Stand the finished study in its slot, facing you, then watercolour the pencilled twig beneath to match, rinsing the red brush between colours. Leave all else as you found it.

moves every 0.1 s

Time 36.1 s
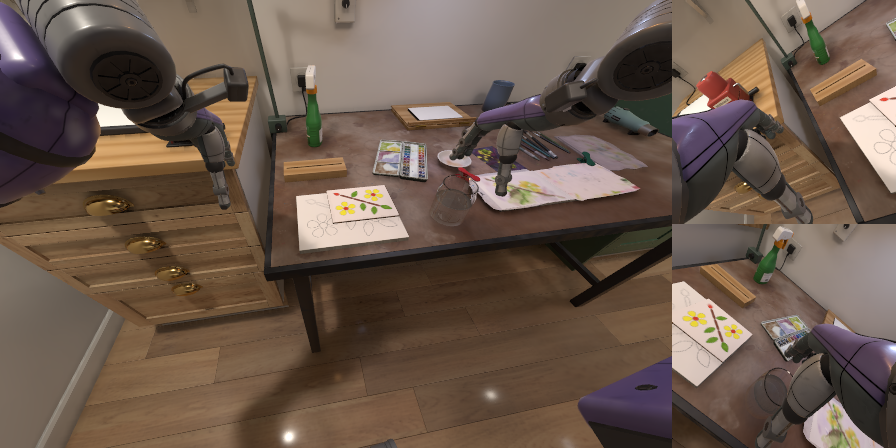C547 R565557335500600500473500596096t515488623i521606624m504606625r487607622e622511255 L456554324500600500527500404096t515512623i521394624m504394625r488393622e402529260

hold
R500498500 L500498500
R500492500e501497500 L500492500e504505502
R500484500e501492500 L500484500e508505502
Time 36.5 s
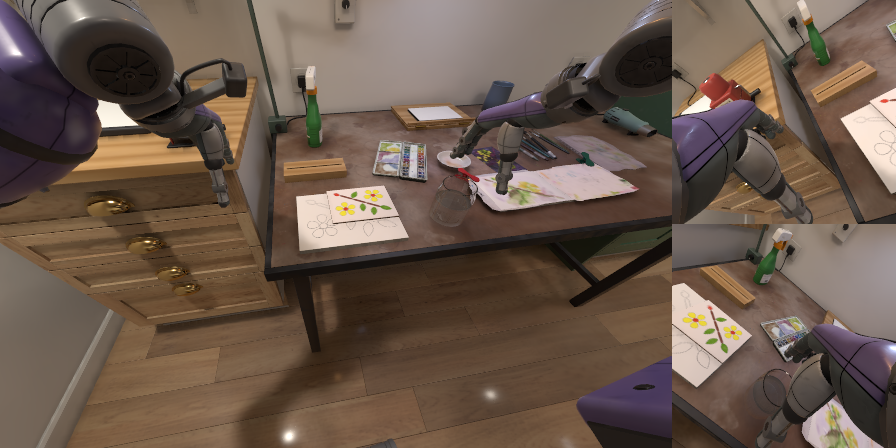C547 R565556335500600500473500596096t515488623i521606624m504606625r487607622e622512255 L455553325500600500527500404096t515512623i521394624m504394625r488393622e403530261

R500477500e501486500 L500477500e509499502
R500474499e500482500 L500473499e509494502
R500475500501500500500e500480499 L501475499e508491502
R500480500e500480499 L500481500e506490500
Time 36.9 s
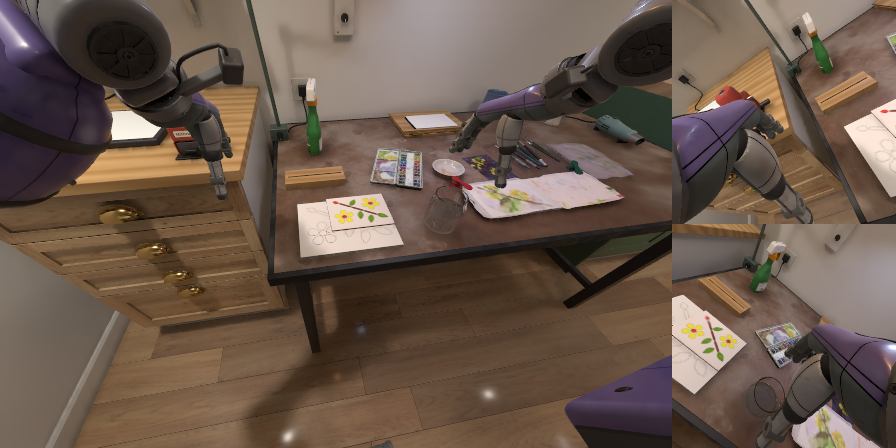C547 R565554337500600501473499596096t515488623i521606624m504606625r487607622e621514257 L455551327500600500527500404096t515512623i521394624m504394625r488393622e406537264

R500480500e500477499 L500481501501500500500e506489499
R500479500e499474499 L500479501e506487499
R500478500e499472499 L500477500e506486500
R500478500e499474499 L500478500e507486500
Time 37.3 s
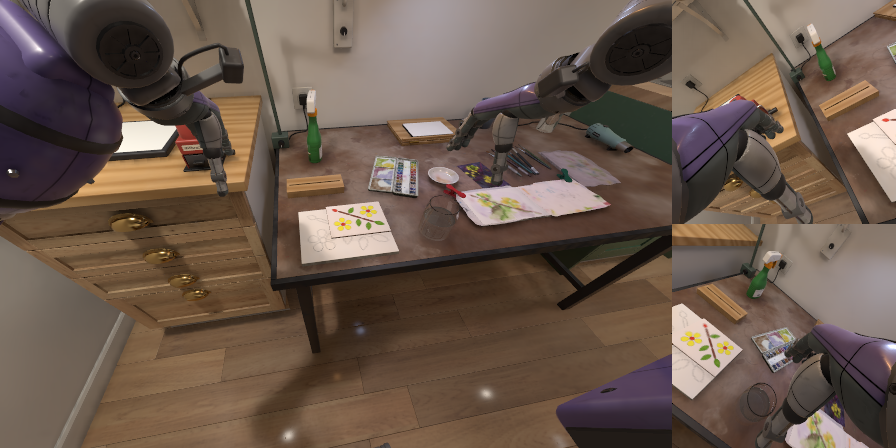C547 R564554339500600501473499596096t515488623i521606624m504606625r487607622e620512259 L454551329500600501527501404096t515512623i521394624m504394625r488393622e408541266

R500478501e499474499 L500478500e507487501
R500480501e499475499 L500481500e507488500
R500481500e499475499 L500482500e508489500
R500484500499500500500e499476500 L500484500e509491499
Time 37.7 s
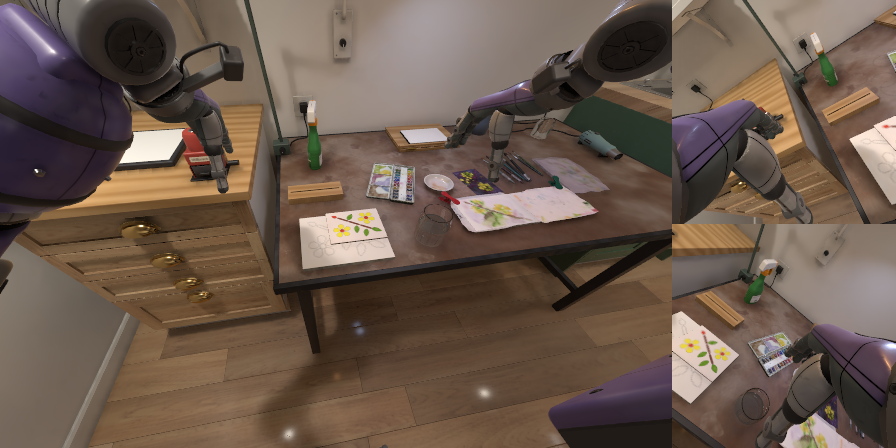C547 R563554341500600501473499596096t515488623i521606624m504606625r487607622e619510260 L454551331500600501527501404096t515512623i521394624m504394625r488393622e410545267

R500491500e499481500 L500491500499500500500e509497499
L500499500e507504500
R500501500
hold
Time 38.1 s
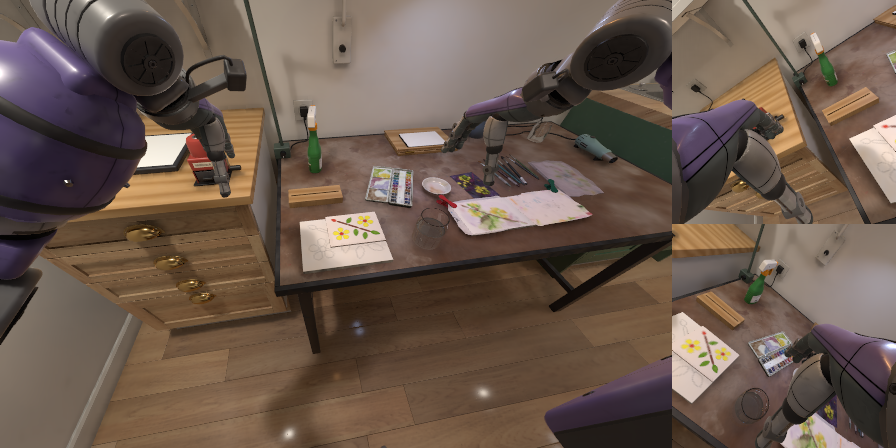C547 R563557342500600500473500596096t515488623i521606624m504606625r487607622e619509261 L454554331500600500527500404096t515512623i521394624m504394625r488393622e412548268

hold
L500499500
hold
B501496499
B503491497
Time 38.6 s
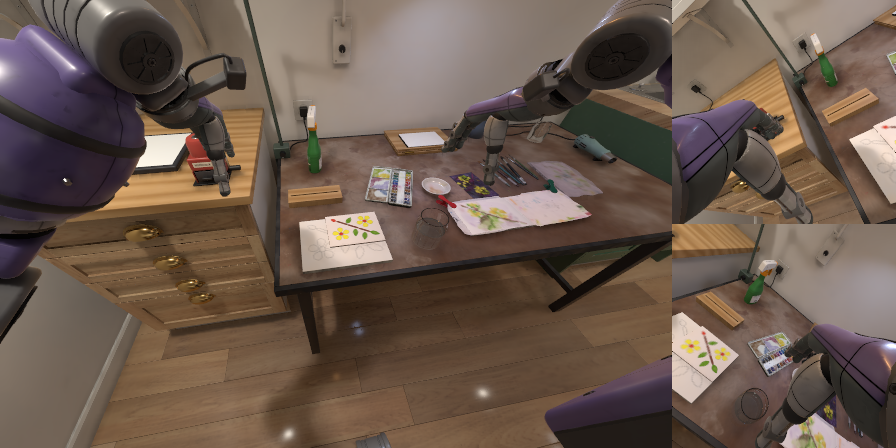C547 R563556342500600500473500596096t515488623i521606624m504606625r487607622e619509261 L454554331501600500527500404096t515512623i521394624m504394625r488393622e413548268

B504485495
B506480493
B507475492
B508471490
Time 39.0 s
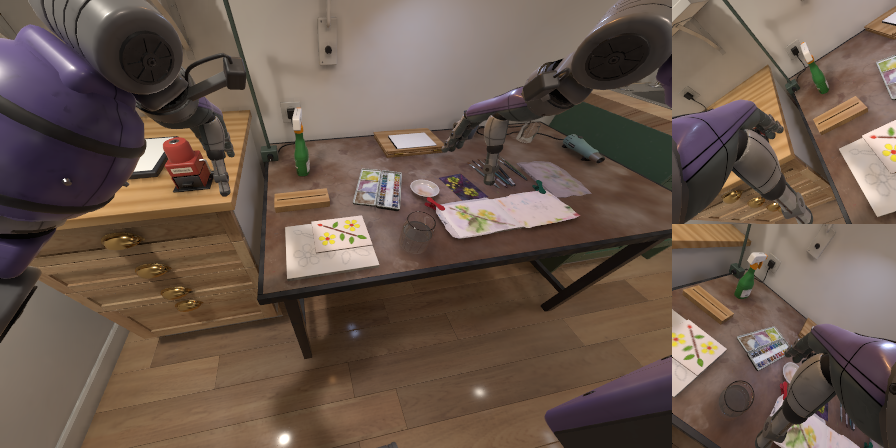C547 R563557342500600500473500596096t515488623i521606624m504606625r487607622e617509261 L454554331500600500527500404096t515512623i521394624m504394625r488393622e411548267

B509469489
B510465488
B511463488
B511462488
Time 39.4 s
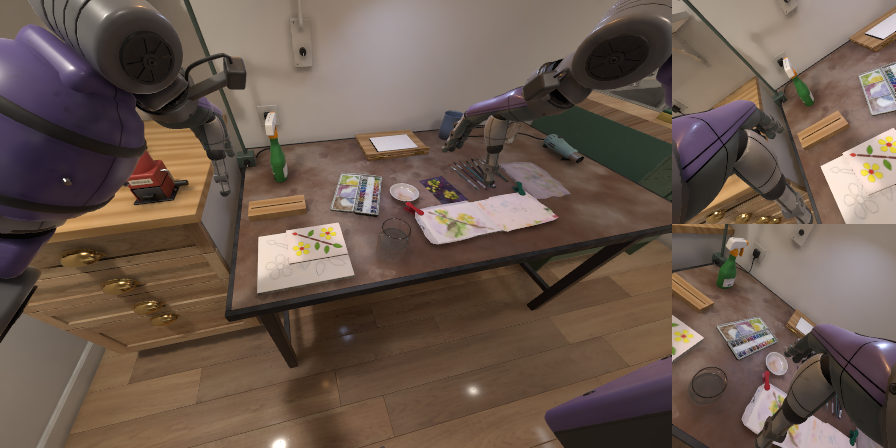C547 R563557342500600500473500596096t515488623i521606624m504606625r487607622e617509260 L454554331500600500527500404096t515512623i521394624m504394625r488393622e410548266

B511462487
B510462487
B510465488
B510466489
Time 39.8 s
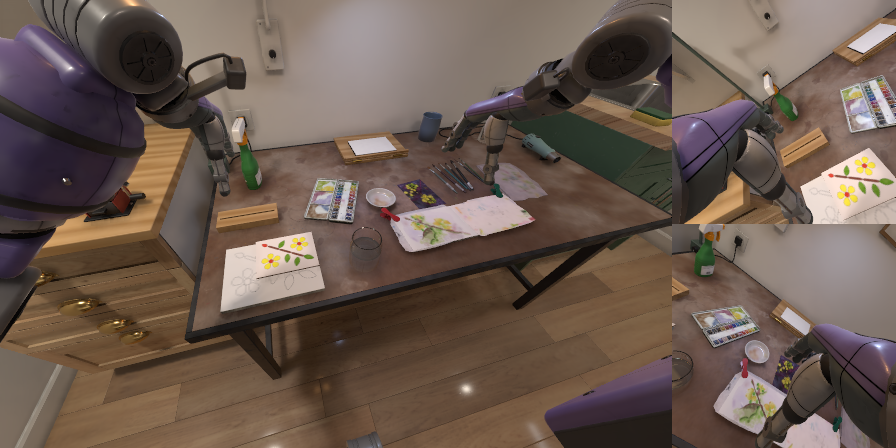C547 R563557342500600500473500596096t515488623i521606624m504606625r487607622e617509260 L454554331500600500527500404096t515512623i521394624m504394625r488393622e410548266

B509469490
B507473491
B506477492
B505482493
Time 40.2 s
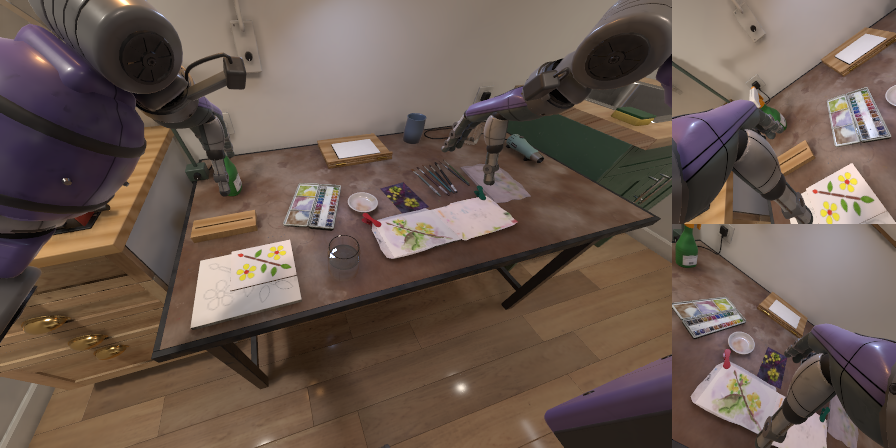C547 R563557342500600500472500596096t515488623i521606624m504606625r487607622e617509261 L454554331500600500527500404096t515512623i521394624m504394625r488393622e411548267

L499500500 B504487495
B503492498
hold
hold
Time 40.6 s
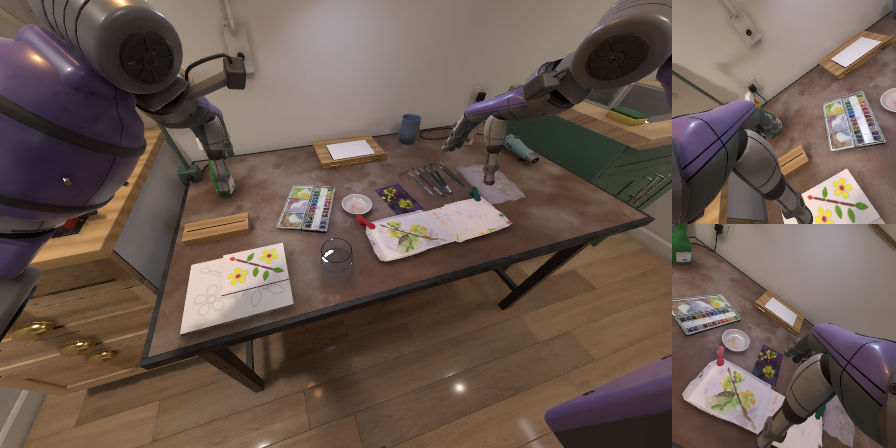C547 R563557342500600500472500596096t515488623i521606624m504606625r487607622e619509261 L453554331500600500527500404096t515512623i521394624m504394625r488393622e412548268

hold
hold
hold
R502511495 L500504502499500500500t500499500i500501500m500501500r500501500
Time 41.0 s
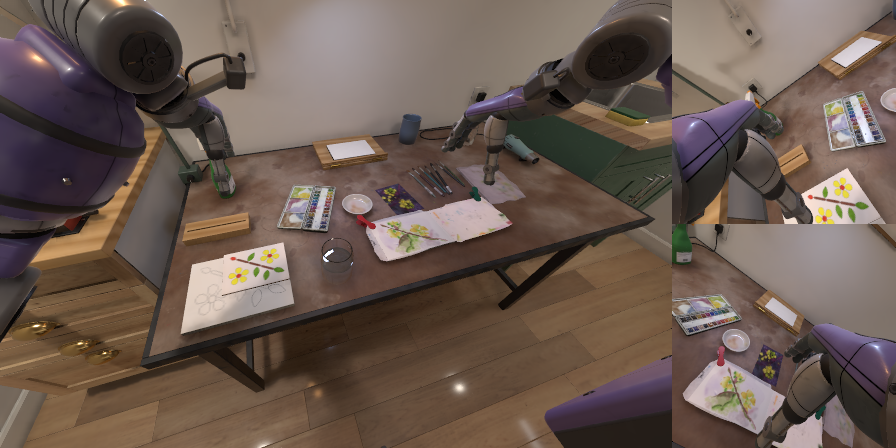C547 R563557342500600500473500596096t515488623i521606624m504606625r487607622e619509261 L454554331500600500527500404096t515512623i521394624m504394625r488393622e412548268

R502523489 L498509503497500499500t500494501i500506501m500507500r500507500e496498498
R497534483499500500500e508526493 L498514504496500499500t500489501i500511501m500512500r500512500e493495497
R490541478e504505493 L497516505496500499500t500485501i500514501m500512500r500512500e492493496
R479542473499500499500e502510499 L496519506495500498500t500487500i500512500m500512500r500512500e494495497
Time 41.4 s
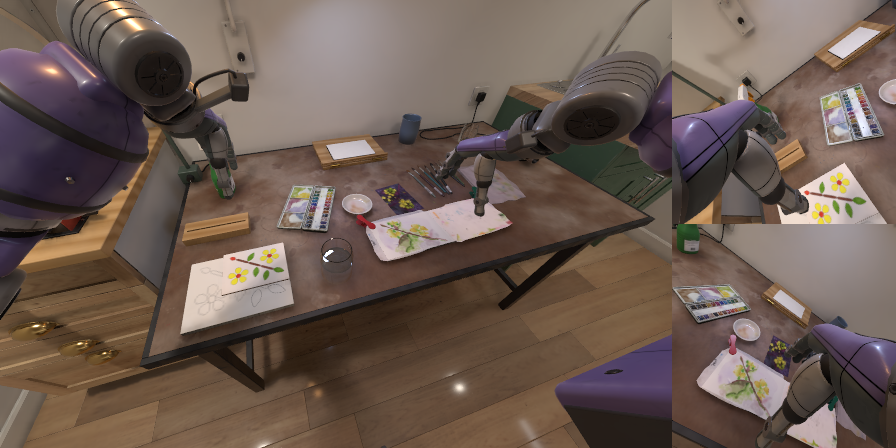C547 R561572334500600500473500596096t515488623i521606624m504606625r487607622e621518258 L453560333502600494527494404076t515498625i521409626m504407625r488406622e410547267

R468540472 L495522507494500498500t500488500i500511500m500512500r500512500e498500498
R462533475498500500500e493576516 L495524508494500498500t500487500i500511500m500512500r500512500e501505500
R459524479e483584520 L496524509494500498500t500487500i500512500m500512500r500512500
R453517481e469576527 L496525508493500498500t500494500i500507500r500507500
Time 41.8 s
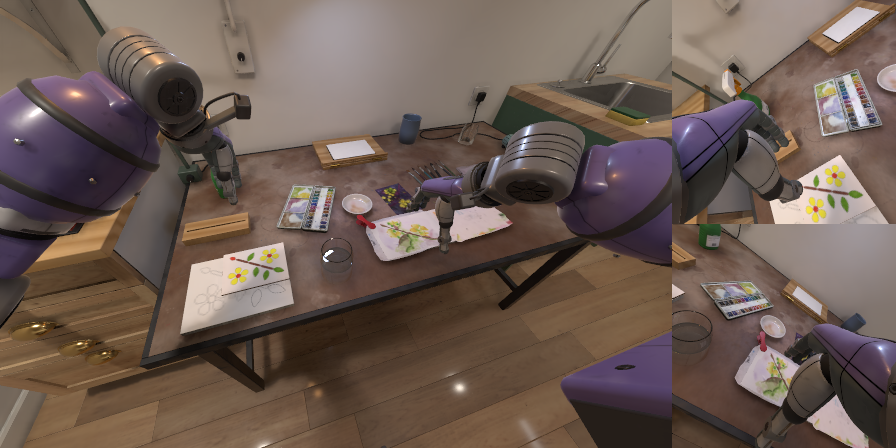C547 R544584324500600498473502596096t515488623i521606624m504606625r487607622e618543264 L451570336505599485527484405045t515483624i521423626m504422625r488422622e410548267

R447513481499500499500e459565532 L495526508493500498500t500492499i500505499m500503499r500506500
R443511481 L495529509492500498500t500501500i500503500m500502500r500502500
R440510482 L495531510492500498500t500498500i500503500m500504500r500503500
R441509483499499500500 L495530510493500498500t501488498i500507499m500504500
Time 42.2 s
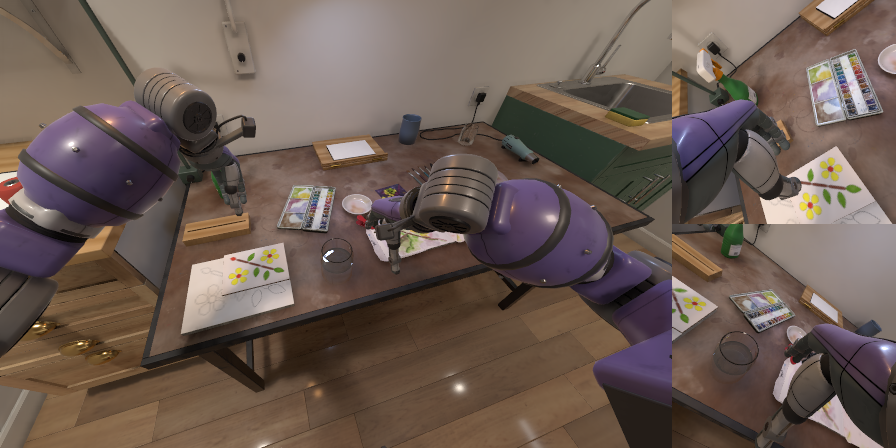C547 R521589317501600497473503596096t515488623i521606624m504606625r487607622e599567278 L449582339507596473526472408038t515480624i521427625m504427625r488426622e414551268

R441508482498499500500 L495529509493500498500t500498500i500501500m500502500
R441508481 L495530508494500498500t500492498i500505499m500503499
R442508482 L496530507495500498500t499505501i500497501m500500501
R441509482499500500500e438513514 L497531506496500499500m500499501
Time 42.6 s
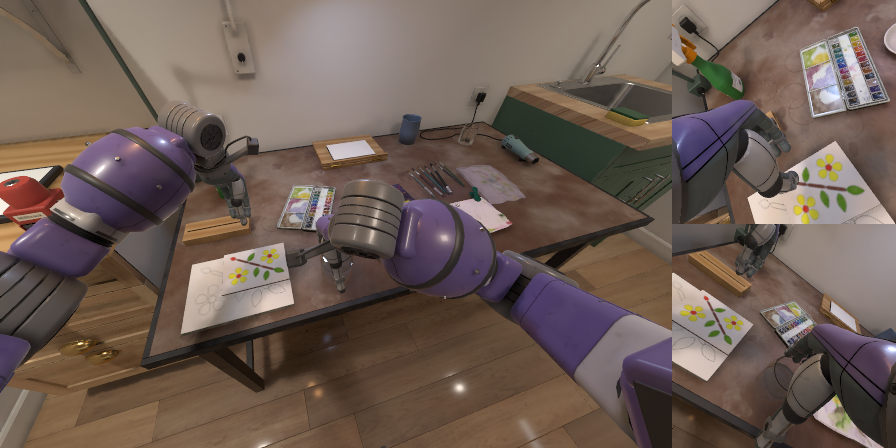C547 R496592309501600495473505596096t515488623i521606624m504606625r487607622e572579287 L447595342510593464525463411031t515475624i521430625m504428625r488427622e418554270

R442509483 L497530505496500499500
R442509483499500500500 L497531504497500499500i500499500
R442510482e445500503 L498529503498500499500
R446516483e457490507 L499527502499500500500
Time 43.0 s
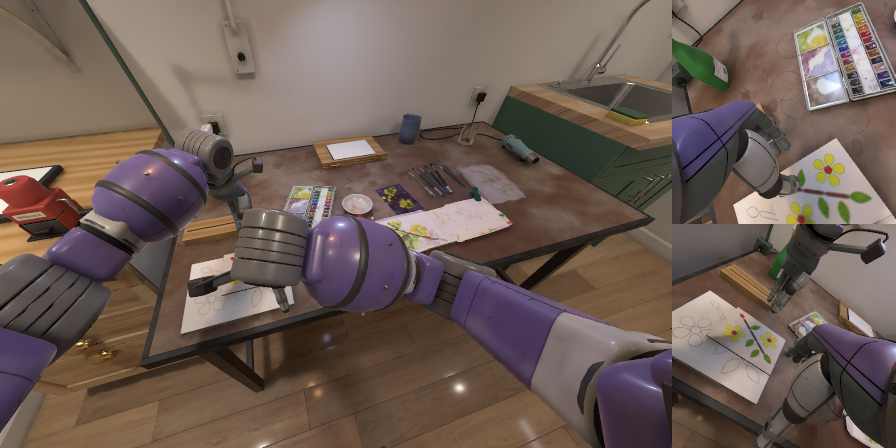C547 R471596302502600494473506596096t515488623i521606624m504606625r487607622e547581290 L446607344511591460525458413036t515478624i521428626m504427626r488427622e422557270

R452526486499499500500e468485509 L499526501499500500500
R466536490e482488507 L500522501
R480543494e493500499 L501519501
R491541497e501509493 L500515500
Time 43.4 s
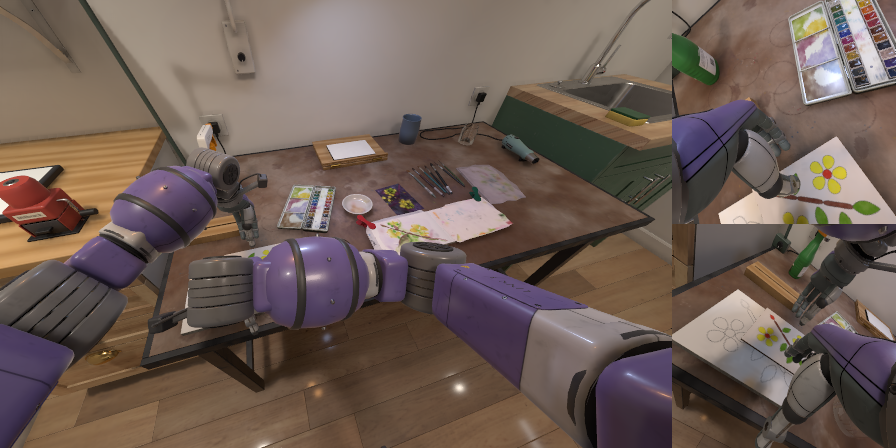C547 R458612298503600493472507596096t515488623i521606624m504606625r487607622e537577292 L446616344512591459524458413036t515478624i521428626m504427626r488427622e425560270

R497534498e505511492 L500512500
R500520500 L500507500
R501509500
hold
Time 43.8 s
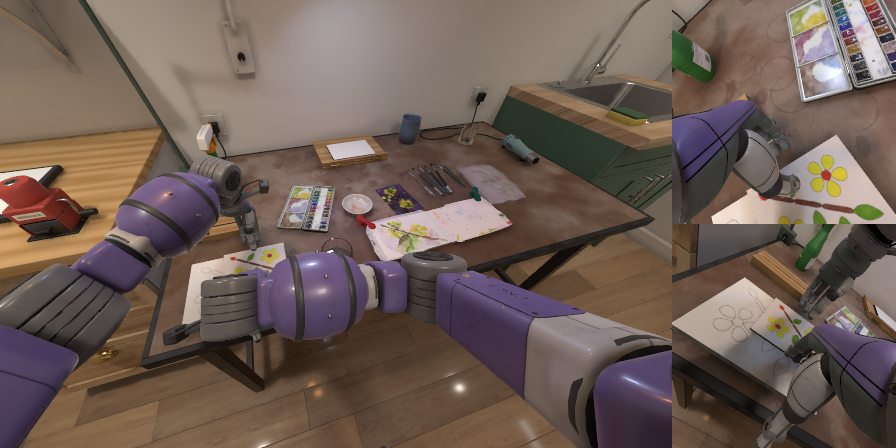C547 R458619298502600493472507596096t515488623i521606624m504606625r487607622e538580290 L446619344511591459525458413036t515478624i521428626m504427626r488427622e425561270

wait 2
R500501500 L500501500
R500503500 L500504500
R500504500500501500500 L500506500
R500504500 L500506500
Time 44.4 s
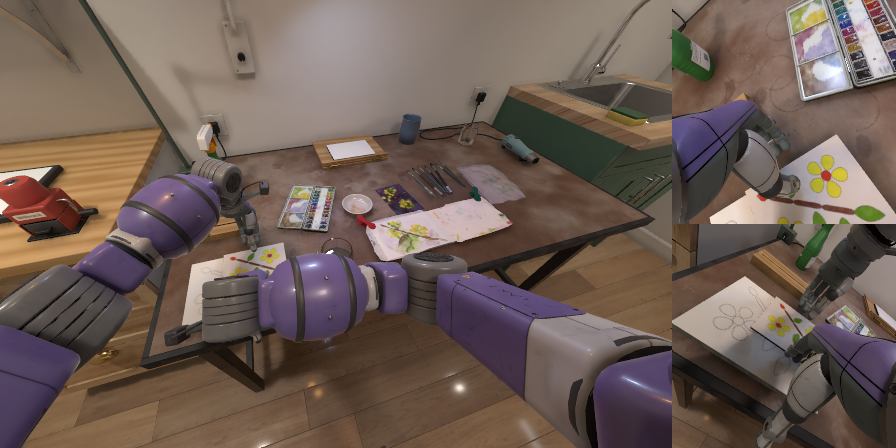C547 R458620298502600493472507596096t515488623i521606624m504606625r487607622e538580290 L446620344511591459525458413036t515478624i521428626m504427626r488427622e426562270

R500503500 L500505500
R500503500 L500505500
R500504500 L500504500
R500504500 L500504500
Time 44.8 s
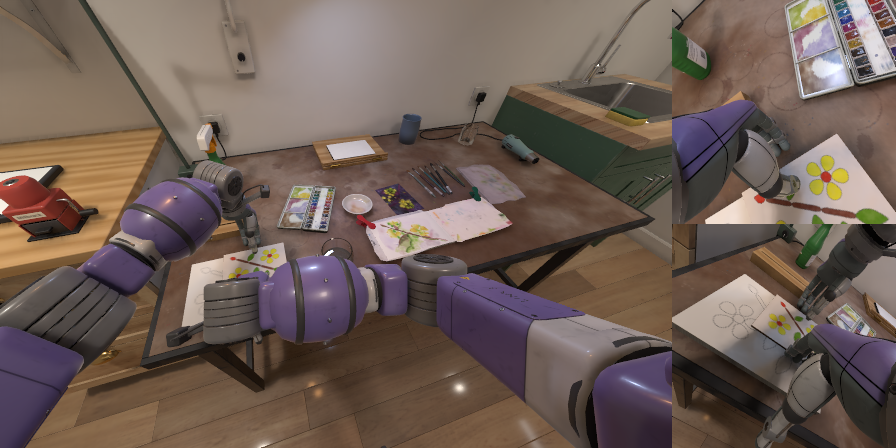C547 R458621298502600493473507596096t515488623i521606624m504606625r487607622e538581289 L446622344511591459525458413036t515478624i521428626m504427626r488427622e426562270

R500500500 L500500500
hold
hold
hold
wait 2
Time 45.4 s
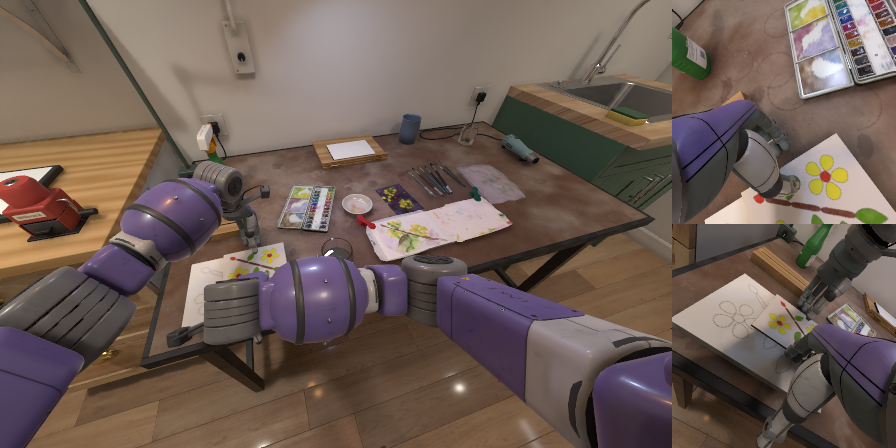C547 R458621298502600493473507596096t515488623i521606624m504606625r487607622e538581289 L446622344511591459525458413036t515478624i521428626m504427626r488427622e426563270

R499500501
R498500505 L500501499500499500500
R497499510 L500502498
R497500509 L500502497
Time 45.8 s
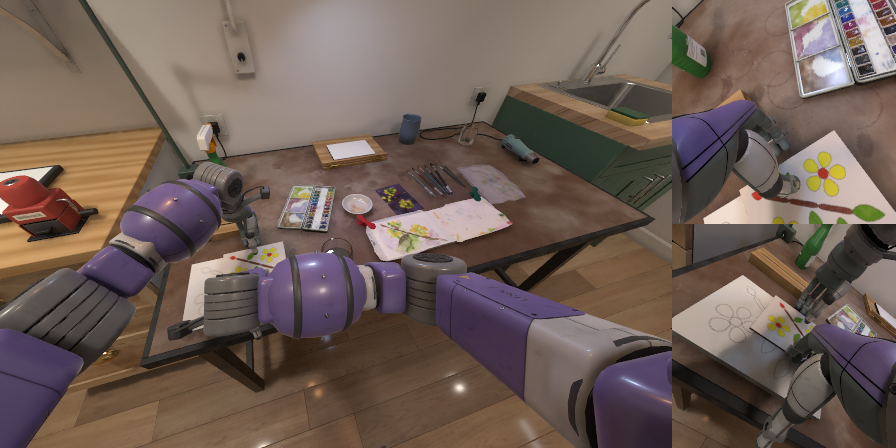C547 R457621300502600493473507596096t515488623i521606624m504606625r487607622e538580290 L446622344512591460525458413036t515478624i521428626m504427626r488427622e426563269

R498500505 L501501496
R499501502 L501501496
L501500497
Rm500502500 L500497498
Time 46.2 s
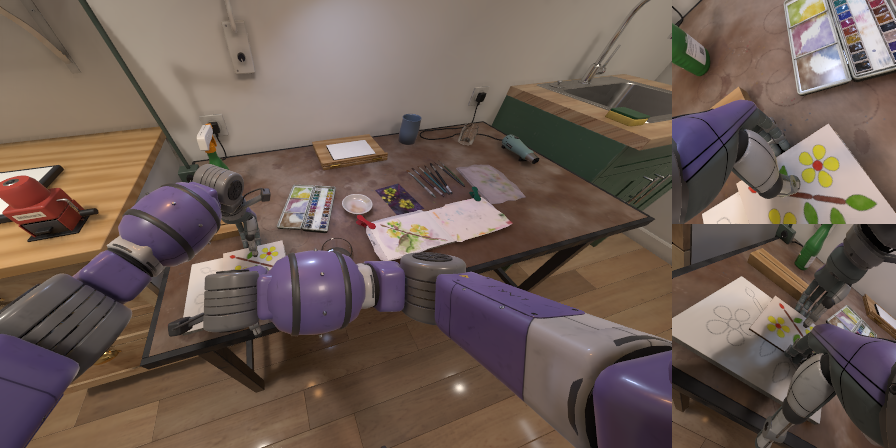C547 R457621301502600493473507596096t515488623i521606624m504605625r487607622e538580290 L447623342512591460525458413036t515478624i521428626m504427626r488427622e425564268

Rm500503500 L500494499
L500490499
L501487498
Rm501504499 L501484497
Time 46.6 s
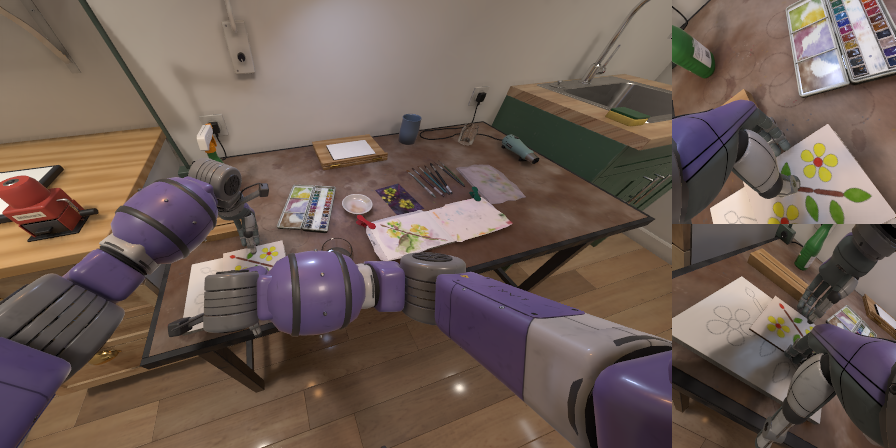C547 R457621301502600494473507596096t515488623i521606624m504605626r487607622e538580290 L447619341512591460525458413036t515478624i521427626m504427626r488427622e423563268

L501482496
Rm501504499 L502482494
L503481492
L503482489
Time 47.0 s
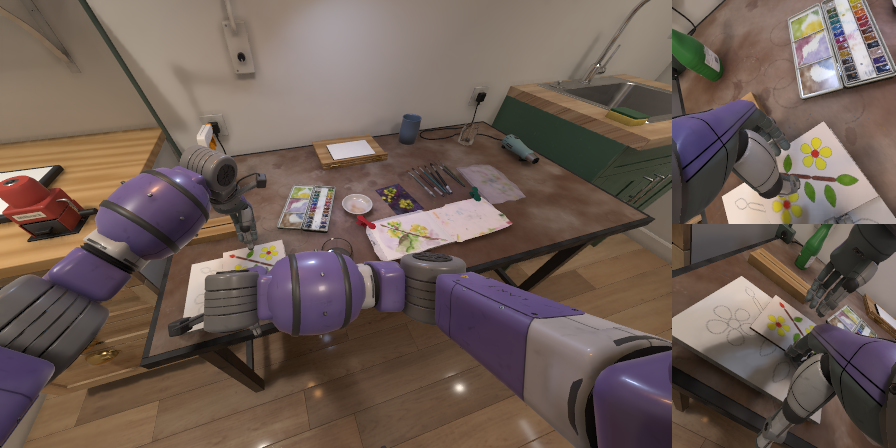C547 R457621301502600493473507596096t515488623i521606624m504607625r487607622e538580290 L448611339512591460525458413036t515478624i521427626m504427626r488427622e420562267

L504483486
Rm500502500 L505486483
L505487482
L505487482
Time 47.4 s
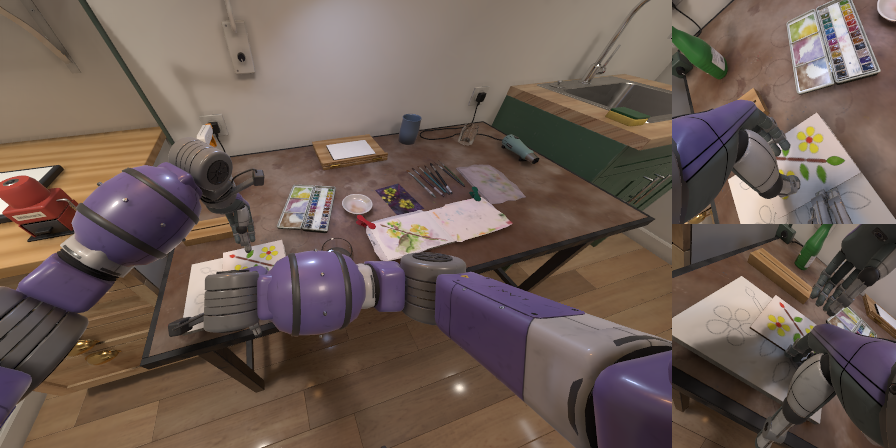C547 R457621301502600493473507596096t515488623i521606624m504607625r487607622e538580290 L450604331512591460525458413036t515478624i521427626m504427626r488427622e416562264

L505488483
L504492489
hold
Rm500501500 L500500500
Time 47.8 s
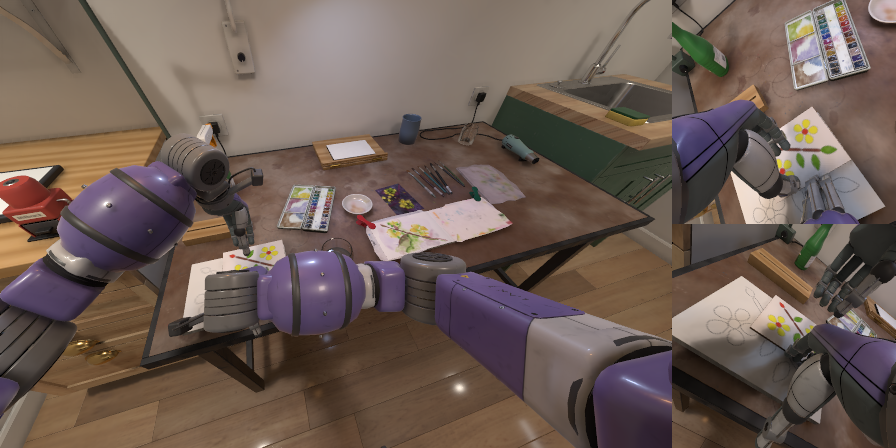C547 R457621301502600493473507596096t515488623i521606624m504607625r487607622e538580290 L451601327512591460525458413036t515478624i521427626m504427626r488427622e413563262

hold
Lt500497500i500503500m500504500r500503500
Rm499501500 Lt500495500i500506500m500506500r500505500
Lt500495500m500506500r500505500
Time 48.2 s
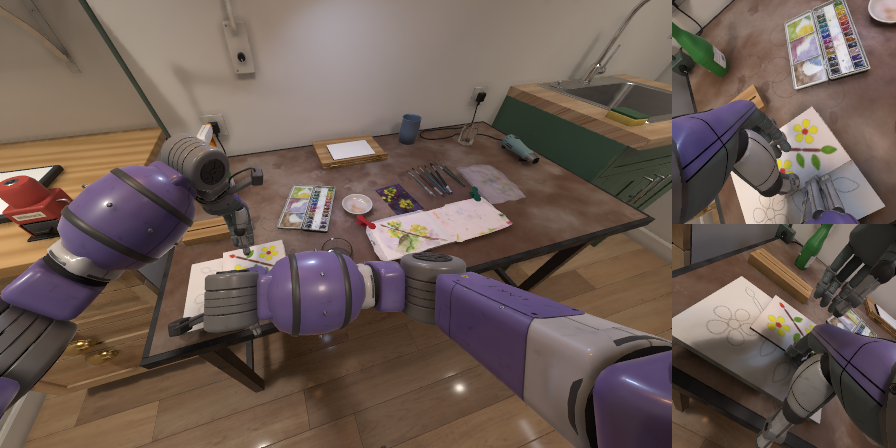C547 R457621301502600493473507596096t515488623i521606624m504607625r487607622e538580290 L451601327512591459525458413028t515475624i521432626m504432626r488431622e414563262

Lt500496500i500506500m500506499r500505500
Lt500496500i500506500m500506499r500505500
Rm500501500 Lt500496500i500506500m500506500r500505500
Lt500496500i500506500m500505500r500505500
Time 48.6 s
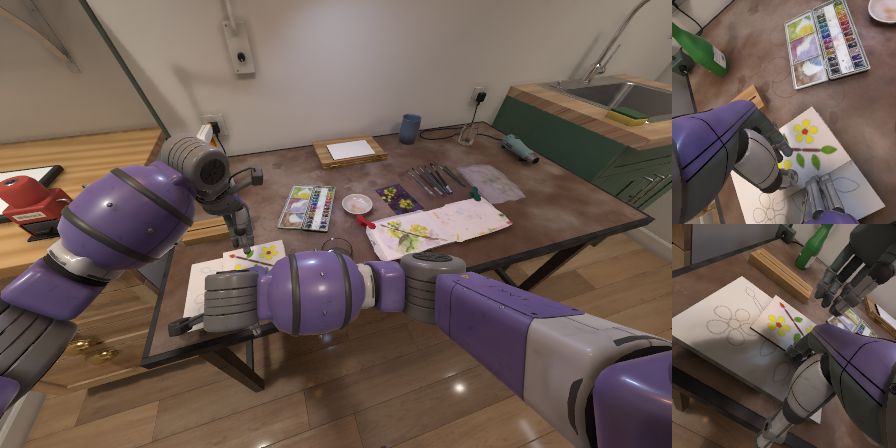C547 R457621301502600493473507596096t515488623i521606624m504607625r487607622e538580290 L451601328512591459525458413016t515470624i521439626m504439625r488437622e414563262

Lt500496500i500506500m500505500r500505500
Lt500496500i500506500m500505500r500505500
Lt500495500i500506500m500505500r500505500
Lt500495500i500506500m500505500r500505500
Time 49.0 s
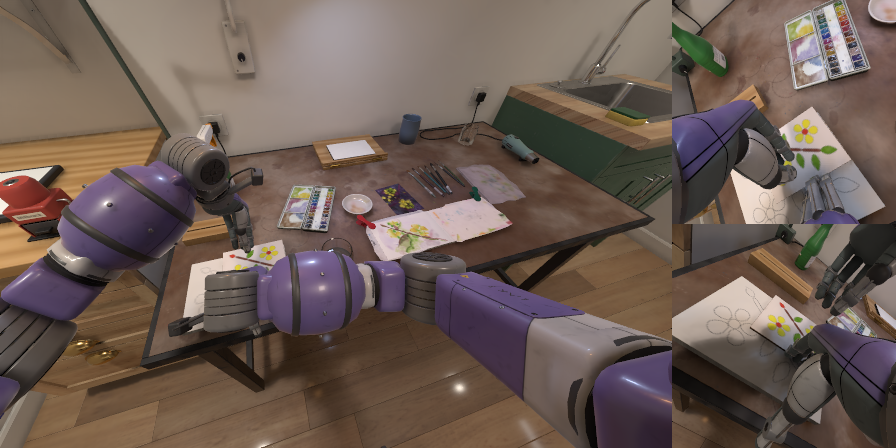C547 R457621301502600493473507596096t515488623i521606624m504607625r487607622e538580290 L451601328512591459525458413004t515465624i521446626m504445625r488443622e414563262

Lt500495500m500505500r500505500
Rm500501500 Lt500495500i500503499r500505500
Rm501500500 Lt500495500
Rm501500500 Lt500498499i500502499
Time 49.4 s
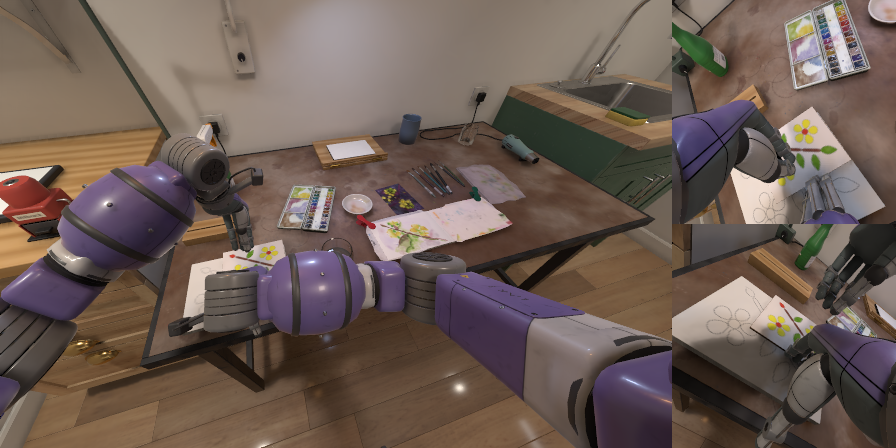C547 R457621301502600493473507596096t515488623i521606624m504607625r487607622e538580290 L451601328512591459525458413000t515460625i521449626m504449625r488448622e414563262

Rm500501500 Lt501493497i500505498m500502499
Rm499500500 Lt501487495i499509497m500504498
L500501501t501491497i499506498m500503499
L498502505t501499499i499500499m500496500r499495500
L497503509t501511501i500488501m500485501r499485501
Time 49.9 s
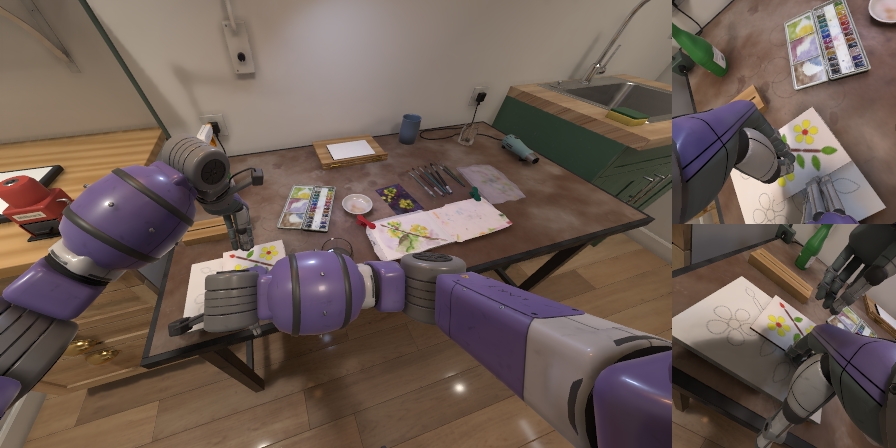C547 R457621301502600493473507596096t515488623i521606624m504606625r487607622e538580290 L451601328512591459525458413000t515458624i521449626m504451625r488449622e414563262

L496504513t500519501i501482501m500481501r500481501
L495506516t500518501i500484500m500487500r501488499
Rm501500500 L494508520500499500500i500489499m500490500r501492499
L492510522
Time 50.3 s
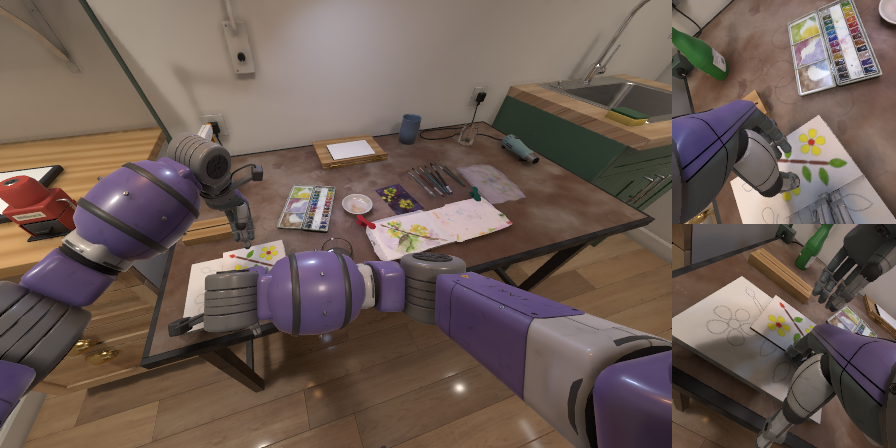C547 R457621301502600493473507596096t515488623i521606624m504606625r487607622e538580290 L448604335512590459526457413031t515477625i521431626m504431625r488430622e417561266

L493513521t500502500
L494517518
L496519514
L497521510
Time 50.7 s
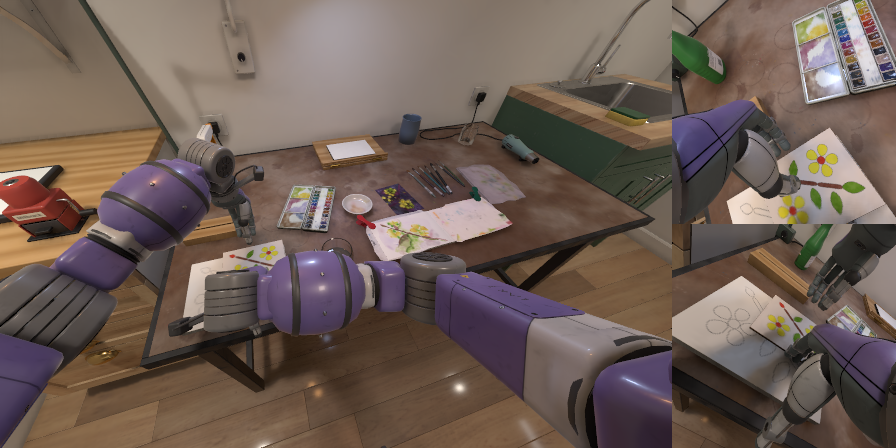C547 R457621301502600493473507596096t515488623i521606624m504606625r487607622e538580290 L446610342512590459526457413036t515479625i521428625m504428626r488428622e423560269

L498520506501499500500e505502502
Rm499500500 L499518502
L499514501
L500511500
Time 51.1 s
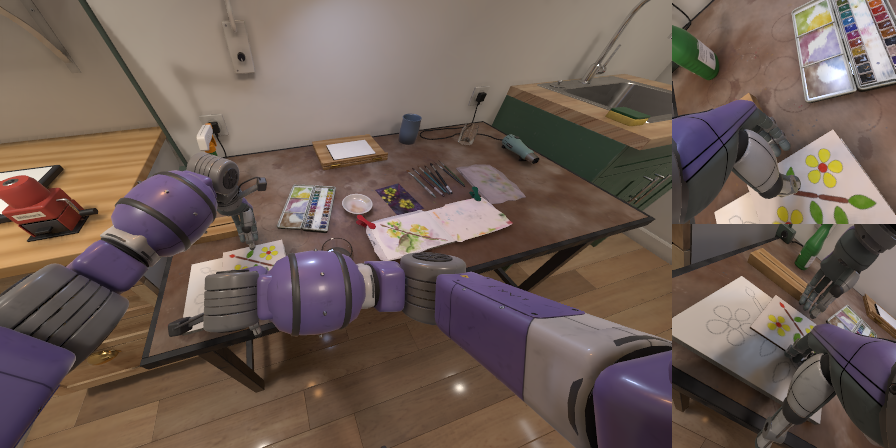C547 R457621301502600493473507596096t515488623i521606624m504606625r487607622e538580290 L445618344513591459527458413036t515479625i521428625m504428626r488428622e425561270

L501510500
L500509499
L500508499
L501506498
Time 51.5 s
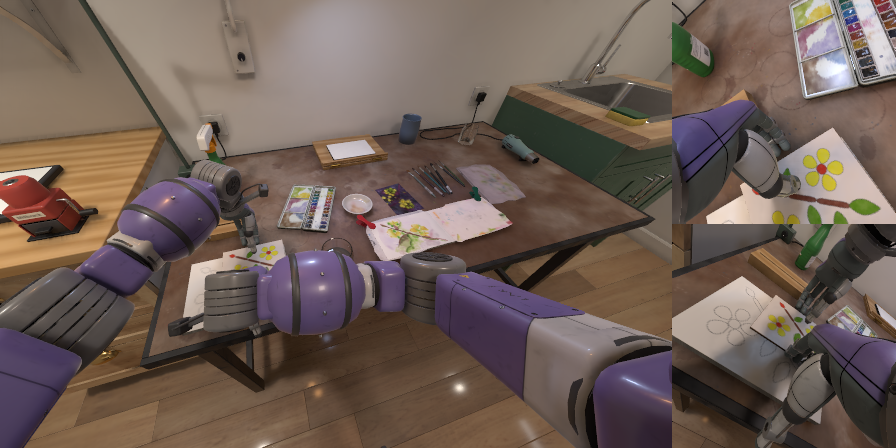C547 R457621301502600493473507596096t515488623i521606624m504606625r487607622e538580290 L445622344513591460527458413036t515479625i521428625m504428626r488428622e426563269

L502503497
L501501496
L501500496
Rm501500500 L501500497
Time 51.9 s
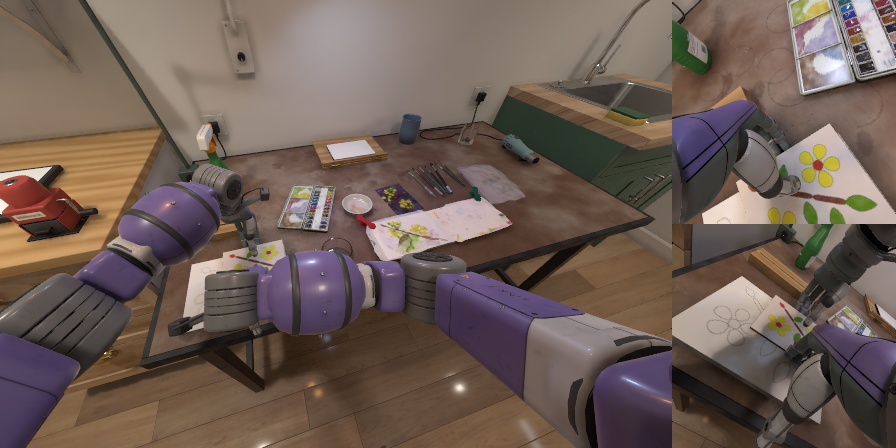C547 R457621301502600493473507596096t515488623i521606624m504606625r487607622e538580290 L446623342513591460527458413036t515479625i521428625m504428626r488428622e425564268

L500500498
hold
L500497499
Rm500501500 L501494499
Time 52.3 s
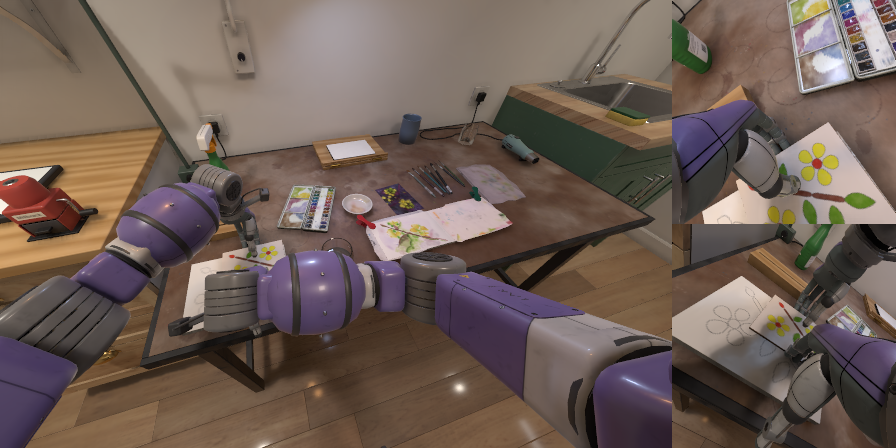C547 R457621301502600493473507596096t515488623i521606624m504606625r487607622e538580290 L446622342513591460527458413037t515479625i521427625m504427626r488427622e424564268

L501490499m500501499
L501488499
L500491499
hold
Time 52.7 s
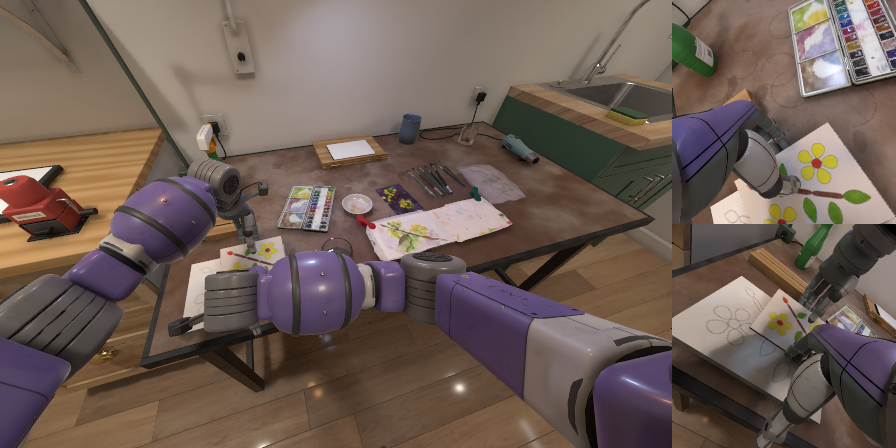C547 R457621301502600493473507596096t515488623i521606624m504606625r487607622e538580290 L446618341513591460527458413036t515479625i521428625m504428625r488427622e423563268

hold
hold
Rm499501500 L501496499
L501492498
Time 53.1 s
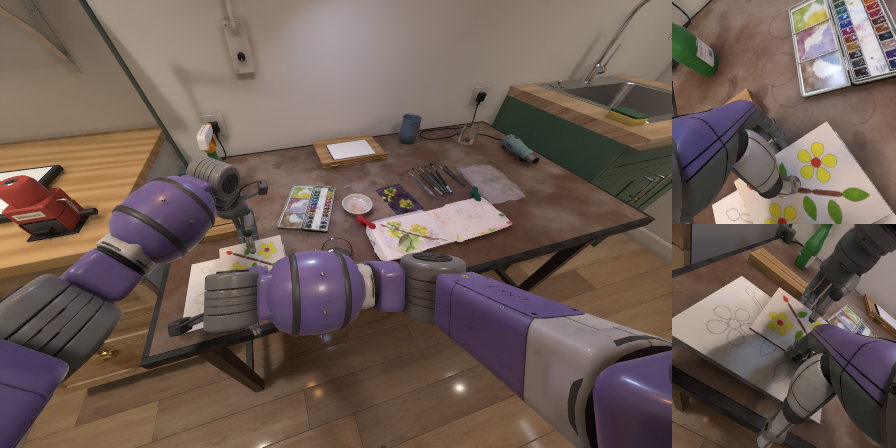C547 R457621301502600493473507596096t515488623i521606624m504606625r487607622e538580290 L446617341513591460527458413036t515479625i521428625m504428625r488427622e423563268

L501489497
Rm500502500 L501487496
L502485494
L503484492
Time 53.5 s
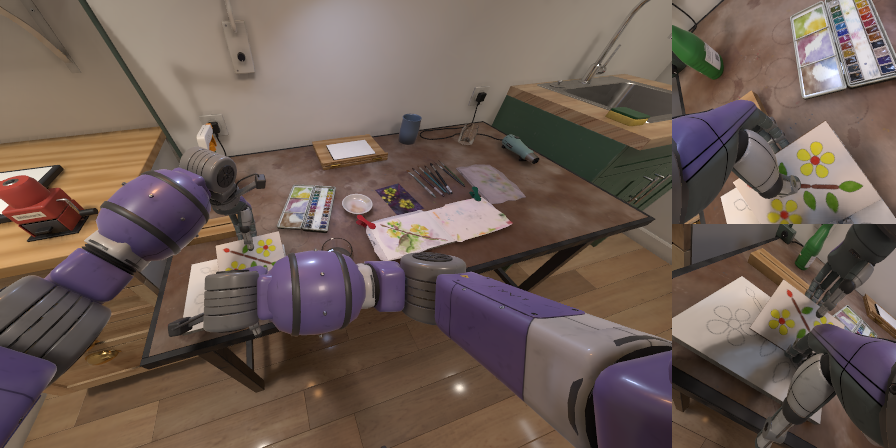C547 R457621301502600493473507596096t515488623i521606624m504606625r487607622e538580290 L447611339513591460527458413036t515479625i521428625m504428625r488427622e421562267

L503485490
L504486487
L505486484
L505486483
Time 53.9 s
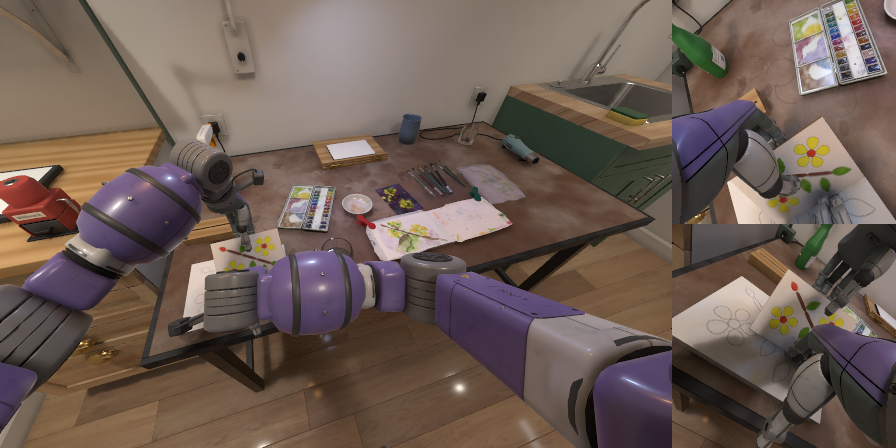C547 R457621301502600493473507596096t515488623i521606624m504606625r487607622e538580290 L449605333513591460527458413036t515479625i521428625m504428625r488427622e417562264

L505487483e489498494
L505488484
L503493490
hold
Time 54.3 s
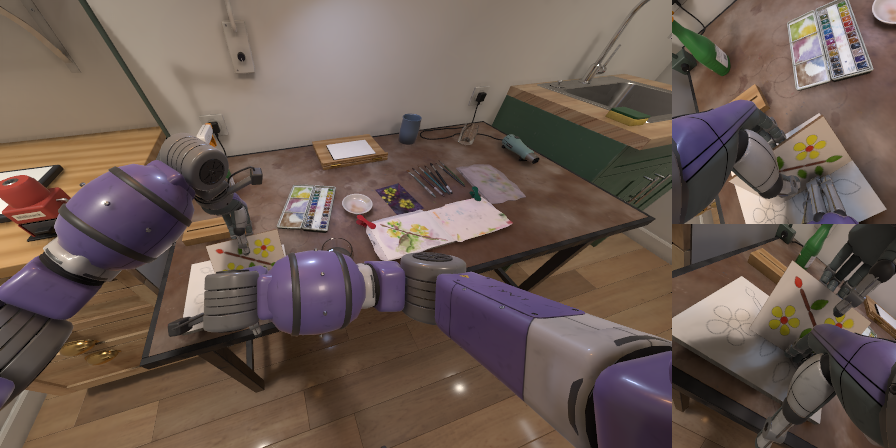C547 R457621301502600493473507596096t515488623i521606624m504607625r487607622e538580290 L450601328512591460527458413036t515479625i521428625m504428625r488427622e413562262

hold
L500500500
Lt500497500i500503500m500502501r500503500
Lt500494500i500505500m500504501r500505500
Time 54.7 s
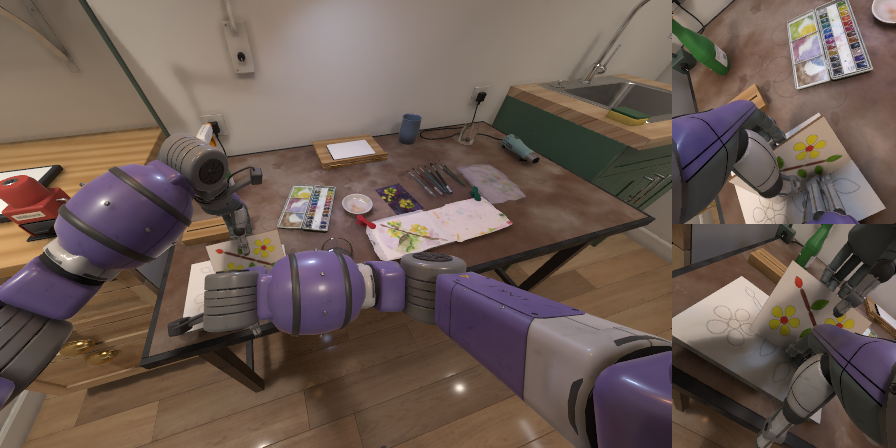C547 R457621301502600493473507596096t515488623i521606624m504607625r487607622e538580290 L450601328513591460527458413033t515477625i521429625m504429625r488429622e413562262

Li500505500m500505500r500505500
Lt500495500i500505500m500506500r500505500
Rm500500499 Lt500495500i500505500m500506500r500505500
Lt500495500i500505500m500505500r500505500
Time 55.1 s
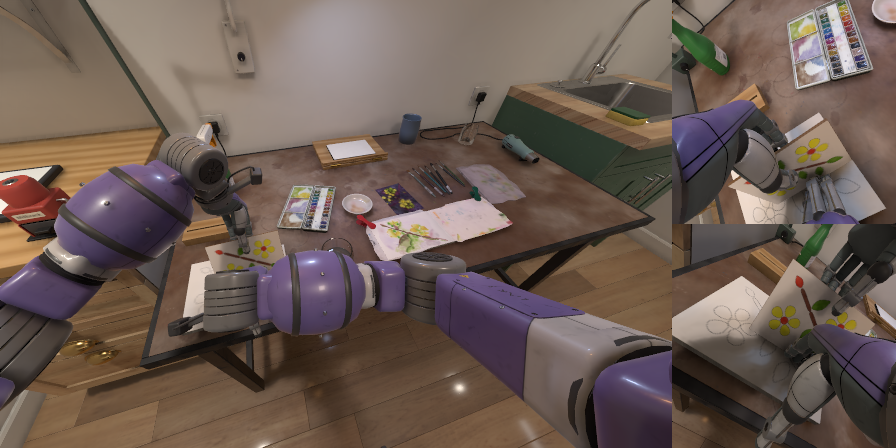C547 R457621301502600493473507596096t515488623i521606624m504607625r487607622e538580290 L450601328513591460527458413020t515470625i521436626m504436626r488436622e413562262

Lt500496500i500505500m500506500r500505500
Rm500500501 Lt500495500i500506500m500506500r500505500
Lt500495500i500506500m500506500r500505500
Lt500495500i500506500m500506500r500505500
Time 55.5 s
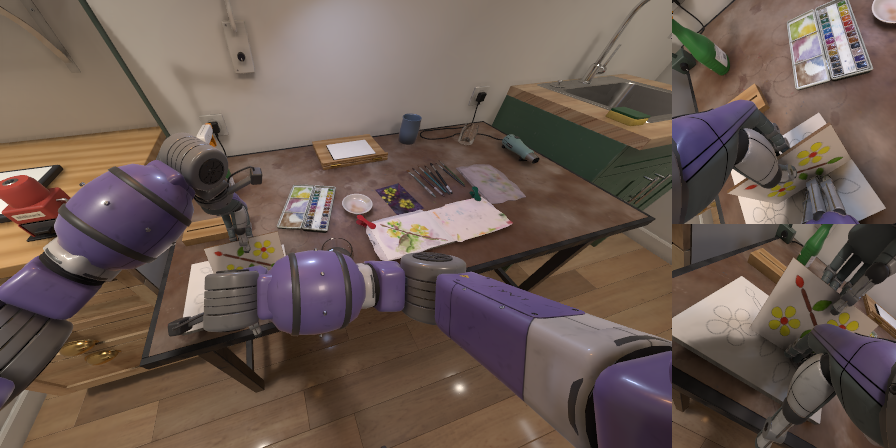C547 R457621301502600493473507596096t515488623i521606624m504607625r487607622e538580290 L450601328513591460527458413008t515465625i521442626m504442626r488441622e413562262

Lt500495500i500506500m500506500r500505500
Rm500499500 Lt500495500i500506500m500506500r500505500
Lt500499499i500503499m500502499r500506500
Lt500492497i499504498m500502498r500506500
